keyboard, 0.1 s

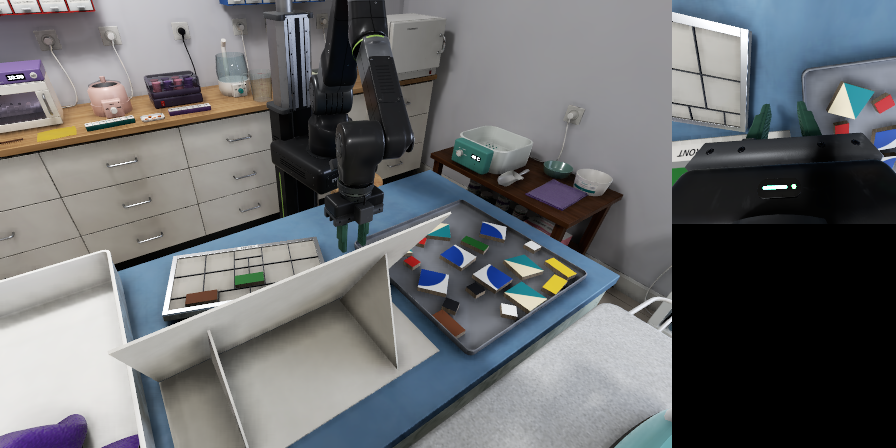R 39 482 603, -1 100 0, 87 1 49, 37. Base. Camera 541, 0 58 81, 100 -1 0

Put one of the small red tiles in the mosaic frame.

> d25 f1 s1 q2
